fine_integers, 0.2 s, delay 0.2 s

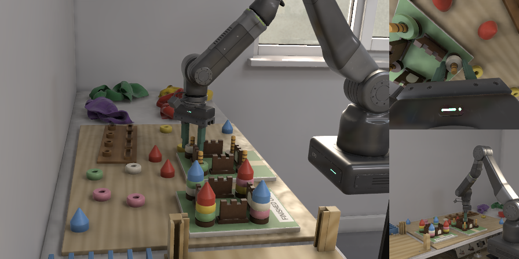R 554 -63 878, 0 0 -100, 71 -71 0, 41. Base. Camera 796 1190 1339, -18 -93 -31, -98 18 4
55385,-6253,87815,29016,12042,8,4073,0,0,0

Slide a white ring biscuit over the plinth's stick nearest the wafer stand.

55331,-6220,87171,29021,12044,-10,5173,-1,2,0
